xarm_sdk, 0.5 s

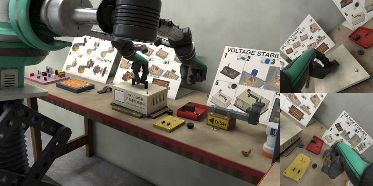R 473 -418 878, 0 0 -100, 100 -1 0, 4, tips 18 33 107, 18 61 108, 7 43 74, -10 40 66, -21 39 60. L 508 -158 850, 5 5 -100, -100 0 -5, 8, tips 15 -36 124, 24 -59 125, 8 -59 126, -9 -34 65, -21 -40 53. Base. Camera -419 -915 1192, 73 60 -32, 64 -77 1
right.set_servo_cartesian([472.7, -417.9, 878.2, 180.0, -0.2, 89.3])
right.set_gripper_position(35)
right.move_thumb(17.9, 33.1, 106.6)
right.move_index(18.1, 60.6, 107.9)
right.move_middle(6.6, 43.4, 73.8)
right.move_ring(-9.8, 40.4, 65.8)
right.move_little(-20.9, 39.0, 59.7)
left.set_servo_cartesian([507.7, -157.9, 849.8, -176.9, 2.9, -89.8])
left.set_gripper_position(69)
left.move_thumb(15.0, -36.3, 123.9)
left.move_index(23.8, -58.9, 125.2)
left.move_middle(7.9, -59.3, 125.7)
left.move_ring(-9.3, -34.4, 65.4)
left.move_little(-21.0, -39.9, 52.6)
base.move(0.0, 0.0, 0.0)

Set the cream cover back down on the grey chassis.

right.set_servo_cartesian([472.3, -417.9, 878.2, 179.9, -0.2, 89.3])
right.set_gripper_position(36)
right.move_thumb(17.9, 32.5, 106.5)
right.move_index(18.1, 59.9, 107.7)
right.move_middle(6.6, 43.5, 74.0)
right.move_ring(-9.8, 40.4, 65.7)
right.move_little(-20.6, 39.0, 59.9)
left.set_servo_cartesian([506.2, -158.6, 845.9, -177.3, 1.5, -89.8])
left.set_gripper_position(0)
left.move_thumb(19.2, -67.2, 108.5)
left.move_index(21.1, -42.8, 118.3)
left.move_middle(5.7, -44.6, 118.3)
left.move_ring(-9.4, -34.5, 65.5)
left.move_little(-20.7, -39.9, 52.5)
